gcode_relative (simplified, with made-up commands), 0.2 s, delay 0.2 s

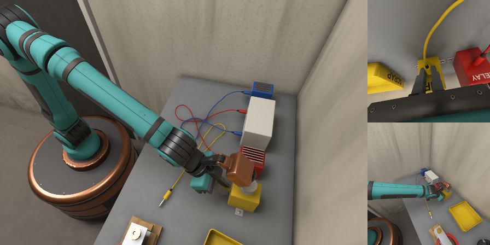R 763 -393 54, 59 -20 -78, 32 95 0, 12. Camera 673 -634 702, -4 61 -79, 100 0 -5

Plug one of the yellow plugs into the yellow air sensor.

G91 G1 X-2.8 Y0.8 Z0.1 A0.0 B0.0 C0.0 S0.0
